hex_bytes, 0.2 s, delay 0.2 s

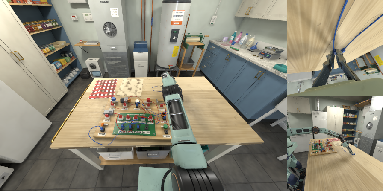R 334 638 832, 52 75 41, -62 0 78, 9. Base. Camera 672, 0 68 73, 100 0 0

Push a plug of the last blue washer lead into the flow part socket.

86E72465086A8235DEFFF800800800
